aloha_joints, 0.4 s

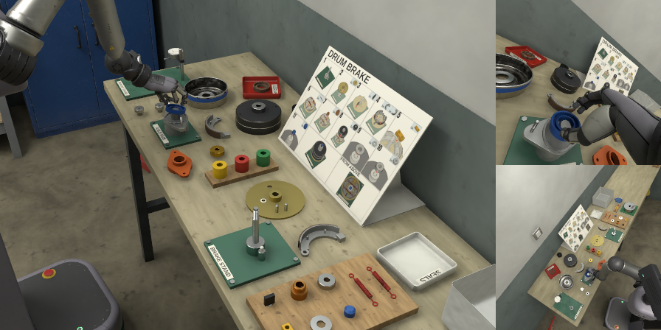R joints 137 -9 8 129 40 42 18, 480 -141 107, 32 11 -94, 72 -67 16, 38, tips 13 15 104, 20 66 105, 5 65 105, -8 34 56. Torso joints 835. Base. Camera -152 -1407 898, 47 66 -59, 82 -58 0
[2.390, -0.159, 0.132, 2.244, 0.700, 0.740, 0.308, 0.47, 0.013, 0.015, 0.104, 0.020, 0.066, 0.105, 0.005, 0.065, 0.105, -0.008, 0.034, 0.056, 0.835, 0.000, 0.000, 0.000]

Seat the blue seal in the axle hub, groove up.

[2.438, -0.145, 0.048, 2.197, 0.435, 0.488, 0.064, 0.46, 0.012, 0.014, 0.104, 0.020, 0.064, 0.105, 0.005, 0.063, 0.105, -0.008, 0.034, 0.056, 0.835, 0.000, 0.000, 0.000]
